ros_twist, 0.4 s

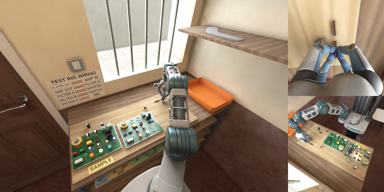R 621 -381 59, 2 1 -100, 67 -74 0, 11, tips 0 -15 157, 12 0 157, 0 15 156, -16 0 157. Base. Camera 15 124 713, 67 -35 -65, -46 -89 0

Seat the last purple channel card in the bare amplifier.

twist: {linear: {x: 0.004, y: -0.002, z: -0.005}, angular: {x: 0.00, y: 0.00, z: 0.00}}
gripper: {position: 0.000}
thumb: {thumb_x: 0.000, thumb_y: 0.000, thumb_z: 0.000}
index: {index_x: 0.000, index_y: 0.000, index_z: 0.000}
middle: {middle_x: 0.000, middle_y: 0.001, middle_z: 0.000}
ring: {ring_x: 0.000, ring_y: 0.000, ring_z: 0.000}
cmd_vel: {linear: {x: 0.000, y: 0.000}, angular: {z: 0.000}}
